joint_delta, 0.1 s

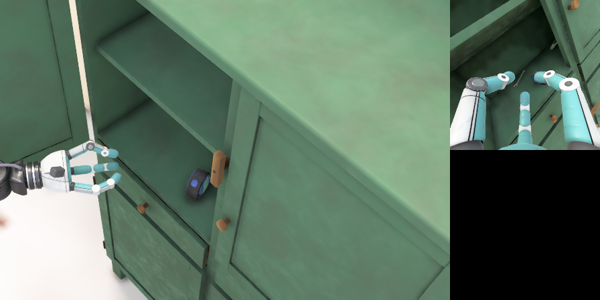R joints 56 58 58 -87 -59 -118, 258 -682 1018, -42 -90 -4, -39 22 -89, 39, tips 0 -28 147, 24 13 147, -23 13 147. Torso joints 548. Camera -446 -317 2176, 42 -41 -81, -62 -78 8

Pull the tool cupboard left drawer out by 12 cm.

R500500500499500500501t500500500i500500500m500500500 T472
